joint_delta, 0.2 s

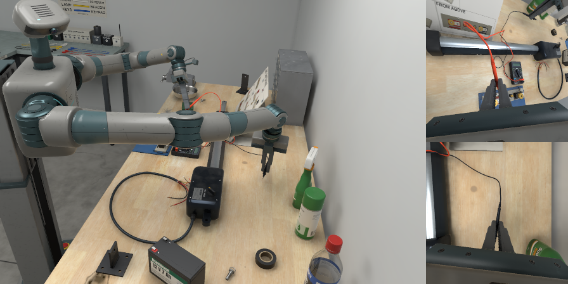R joints 94 18 -104 44 -71 75 -38, 835 -179 971, 9 19 -98, 88 -47 -1, 8. L joints 65 60 -51 111 -81 80 -146, 583 259 1043, 16 -53 -84, -27 -84 48, 8. Torso joints 719. Base. Camera 373 -1180 1721, 20 83 -51, 98 -20 6

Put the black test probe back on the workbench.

R472489499473492477484492 L500500500500500500500492 B500500500
